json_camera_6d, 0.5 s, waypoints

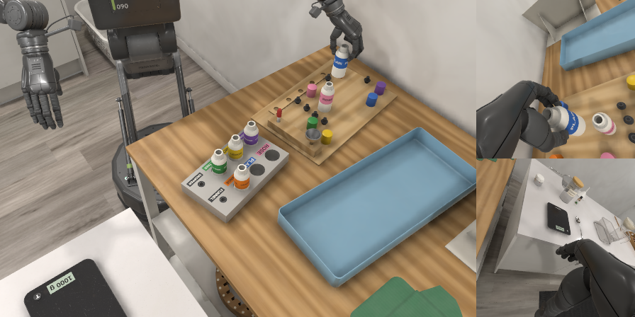R -450 -129 1098, 0 64 77, 22 75 -62, 96, tips 15 -12 123, 21 106 124, 4 106 125, -13 107 122, -28 104 102. L 337 -337 1413, 0 64 77, -87 -38 32, 38, tips 15 -19 124, 24 -72 125, 7 -72 126, -10 -41 58, -21 -40 53. Base. Camera 1081, 0 -64 -77
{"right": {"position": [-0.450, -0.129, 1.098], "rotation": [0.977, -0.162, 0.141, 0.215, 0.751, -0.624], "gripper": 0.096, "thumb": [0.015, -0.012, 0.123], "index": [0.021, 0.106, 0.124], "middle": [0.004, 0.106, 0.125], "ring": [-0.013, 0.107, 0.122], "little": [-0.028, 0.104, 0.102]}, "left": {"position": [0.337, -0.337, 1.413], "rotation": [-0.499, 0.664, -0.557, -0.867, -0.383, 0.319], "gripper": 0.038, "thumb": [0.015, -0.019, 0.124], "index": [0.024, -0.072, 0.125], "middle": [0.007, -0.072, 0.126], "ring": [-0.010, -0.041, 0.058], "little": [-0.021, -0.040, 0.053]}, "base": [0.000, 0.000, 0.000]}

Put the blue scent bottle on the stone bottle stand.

{"right": {"position": [-0.449, -0.128, 1.099], "rotation": [0.976, -0.164, 0.141, 0.216, 0.752, -0.623], "gripper": 0.096, "thumb": [0.015, -0.012, 0.123], "index": [0.021, 0.106, 0.124], "middle": [0.004, 0.106, 0.125], "ring": [-0.013, 0.107, 0.122], "little": [-0.028, 0.104, 0.102]}, "left": {"position": [0.262, -0.276, 1.340], "rotation": [-0.606, 0.612, -0.508, -0.795, -0.469, 0.384], "gripper": 0.023, "thumb": [0.017, -0.037, 0.120], "index": [0.023, -0.063, 0.124], "middle": [0.006, -0.063, 0.123], "ring": [-0.010, -0.044, 0.055], "little": [-0.021, -0.041, 0.051]}, "base": [0.000, 0.000, -0.001]}
